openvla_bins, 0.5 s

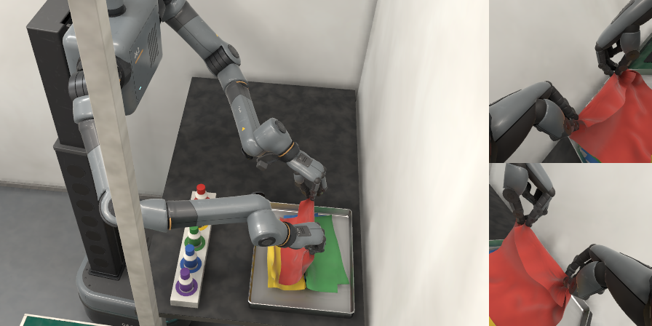R 183 229 1627, 23 60 77, 93 -37 2, 0, tips 22 46 120, 25 60 124, 6 43 123, -14 43 56. L 196 92 1725, 20 75 64, -87 -17 47, 0, tips 17 -34 123, 24 -48 124, 6 -47 121, -14 -43 56. Base. Camera 1492, 2 -68 -74

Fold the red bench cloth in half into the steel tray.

130 130 130 128 129 127 0 128 128 128 128 128 128 128 128 128 128 128 128 131 130 129 128 128 128 0 128 128 128 128 128 128 128 128 128 128 128 128 128 128 128
